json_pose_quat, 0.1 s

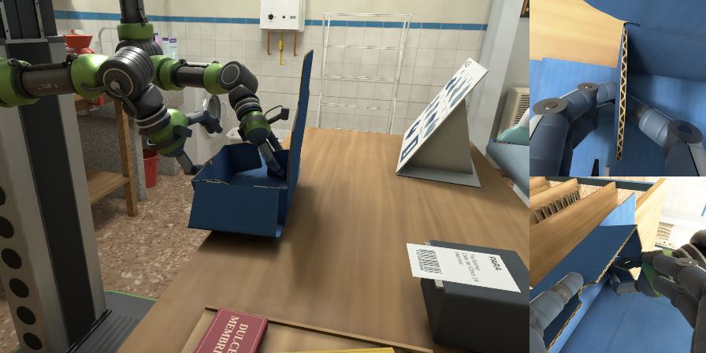R 410 -51 958, 36 81 -46, -3 50 86, 66, tips 0 -42 145, 12 41 147, -12 41 146. L 544 53 885, 51 6 -86, 13 -99 0, 0, tips 0 7 144, 12 -7 145, -12 -7 146. Base. Camera 715 -779 1206, -23 90 -37, 97 25 3
{"right": {"position": [0.410, -0.051, 0.958], "rotation": [0.170, 0.078, 0.850, 0.492], "gripper": 0.066, "thumb": [0.000, -0.042, 0.145], "index": [0.012, 0.041, 0.147], "middle": [-0.012, 0.041, 0.146]}, "left": {"position": [0.544, 0.053, 0.885], "rotation": [0.016, -0.961, -0.061, -0.268], "gripper": 0.000, "thumb": [0.000, 0.007, 0.144], "index": [0.012, -0.007, 0.145], "middle": [-0.012, -0.007, 0.146]}, "base": [0.000, 0.000, 0.000]}

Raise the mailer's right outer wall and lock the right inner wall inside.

{"right": {"position": [0.419, -0.050, 0.958], "rotation": [0.170, 0.077, 0.850, 0.493]}, "left": {"position": [0.543, 0.053, 0.879], "rotation": [0.016, -0.964, -0.059, -0.260], "thumb": [0.000, -0.014, 0.132], "index": [0.012, 0.011, 0.136], "middle": [-0.012, 0.014, 0.134]}}
